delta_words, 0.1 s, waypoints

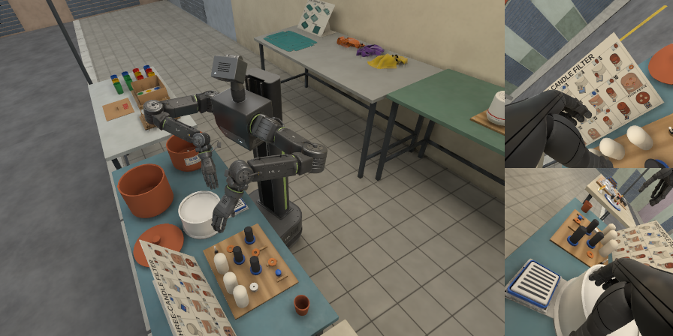R -292 976 1037, -1 100 0, 27 0 -96, 81, tips 12 -10 103, 18 88 104, 3 90 105, -11 91 102, -23 86 87. L -189 837 672, 0 100 0, 74 0 67, 62, tips 13 -4 106, 18 -77 106, 3 -80 105, -10 -81 102, -23 -79 90. Base. Camera 1858, -7 66 75, 99 11 0

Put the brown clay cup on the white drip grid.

R left 84 up 29 away 36 cw 14t500500500i500501500m500500500r500500500l500502499 L right 49 down 40 near 40 ccw 3 open 9t500507499i500496499m500500500r500500500l499497499 B500500500
